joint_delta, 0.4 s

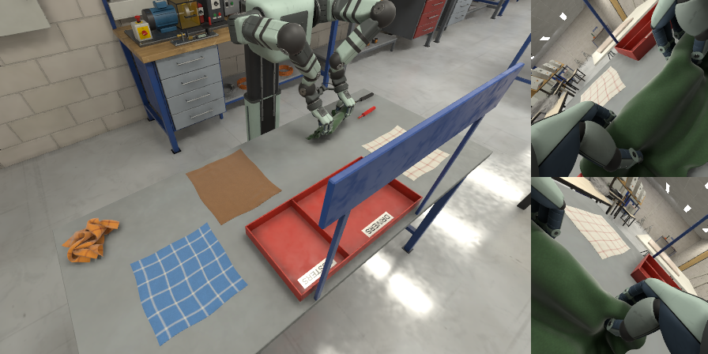R joints 102 3 44 119 46 48 13, 412 -25 54, 1 11 -99, 99 11 2, 10, tips 10 24 104, 18 49 106, 4 44 106, -11 40 102. L joints 102 8 35 131 57 57 38, 377 124 49, 2 -10 -99, -99 -12 -1, 23, tips 14 -9 105, 17 -49 105, 3 -40 106, -11 -40 103. Torso joints 838. Base. Camera 1059 -794 770, -57 39 -72, 58 82 -1

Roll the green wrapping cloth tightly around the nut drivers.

R540499526537575492593490t503506499i499495499m499497499r500501500 L560512511531492486468485t500482498i500507498m501506497r500501499
